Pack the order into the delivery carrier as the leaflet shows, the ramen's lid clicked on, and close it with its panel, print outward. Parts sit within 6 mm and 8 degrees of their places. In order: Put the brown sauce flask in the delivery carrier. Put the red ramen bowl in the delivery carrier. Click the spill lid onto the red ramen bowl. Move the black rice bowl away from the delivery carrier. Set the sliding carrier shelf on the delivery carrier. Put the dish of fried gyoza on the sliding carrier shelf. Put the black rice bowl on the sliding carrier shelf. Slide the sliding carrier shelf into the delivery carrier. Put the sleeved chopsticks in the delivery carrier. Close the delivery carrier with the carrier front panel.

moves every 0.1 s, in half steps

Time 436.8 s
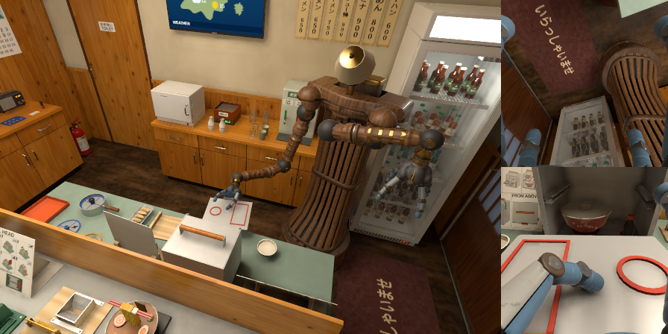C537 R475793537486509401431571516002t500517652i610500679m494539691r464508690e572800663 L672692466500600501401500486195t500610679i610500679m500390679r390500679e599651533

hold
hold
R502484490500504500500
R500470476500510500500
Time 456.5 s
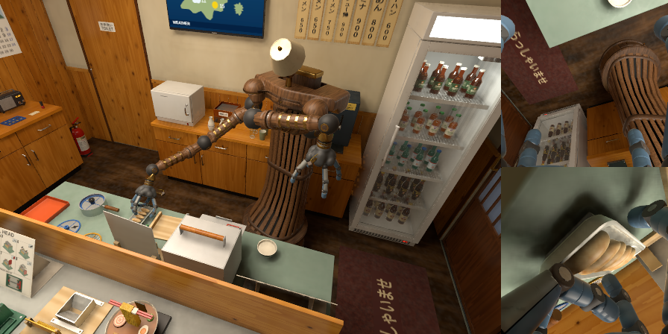C537 R332821553479573435478431431000t500535626i577500679m500548679r453500679e424757669 L582692491500600501401500487195t500610679i610500679m500390679r390500679e510651559

Rt500499496
Rt500499494i485500500r507500501
Rt500499497i486500499r507500501
Rt500498502i485499499r507500501
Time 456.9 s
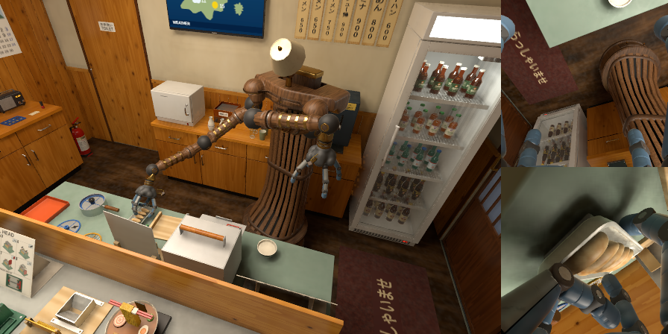C537 R332821553479573435478431431000t500535620i565501680m500548679r461500682e424756668 L582692491500600501401500487195t500610679i610500679m500390679r390500679e510651559

Rr507500501
Rt500498505r507501501
Rt500497506r508501501
Rt500497509r508502500
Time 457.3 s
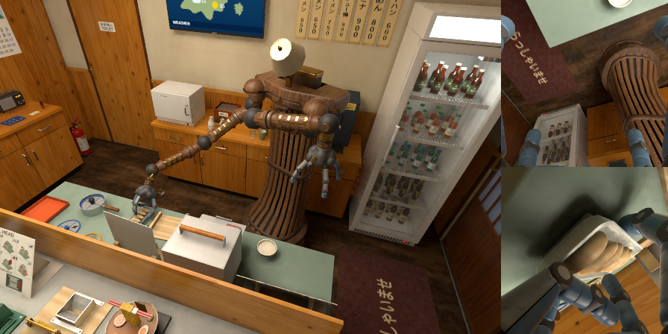C537 R332821552479573435478432430000t500534622i565500680m500548679r462499685e424756668 L582692491500600501401500487195t500610679i610500679m500390679r390500679e510651559

hold
hold
R503500503
R503490503
